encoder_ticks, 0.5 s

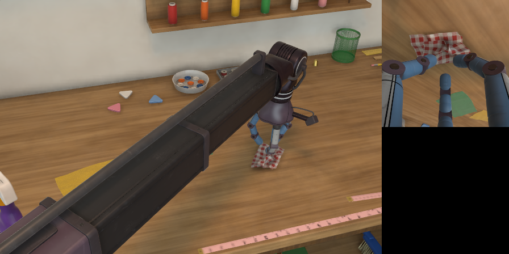R joints 7 231 231 4 -89 -158, 950 -97 858, 2 7 -100, -87 49 2, 28, tips 0 -23 146, 18 11 145, -18 11 145. Torso joints 623. Camera 84 -362 1580, 69 39 -60, 49 -87 0
2132,231,231,2098,1032,248,28,0,-23,146,18,11,145,-18,11,145,623

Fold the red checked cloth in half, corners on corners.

2146,230,230,2156,1042,268,30,0,-23,146,20,12,146,-20,12,146,623
